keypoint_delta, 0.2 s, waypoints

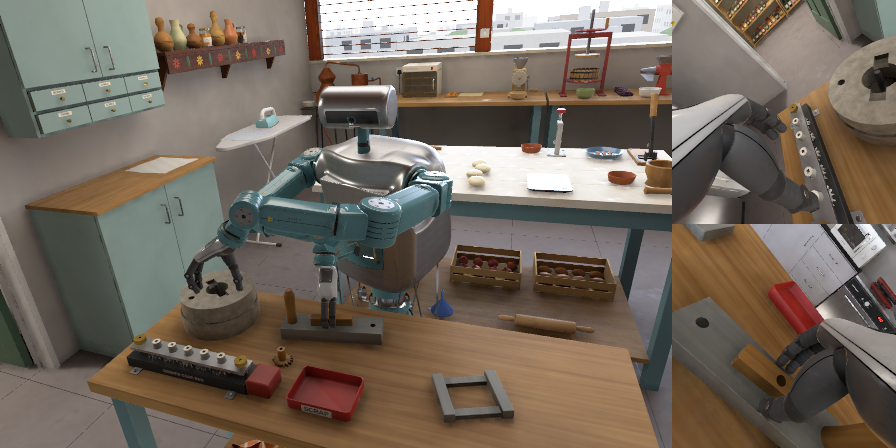R -60 701 987, 0 100 0, -11 0 -99, 45, tips 15 17 125, 21 77 125, 4 77 125. L -313 530 897, 0 100 0, 99 0 -11, 83, tips 15 2 125, 21 -96 125, 4 -96 125. Base. Camera 756, -3 40 92, 100 7 0

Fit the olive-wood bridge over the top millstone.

R500500500500500495501500504t500502500i500499500m500499500 L500500500504500500495500501t500500500i500499500 B500500500
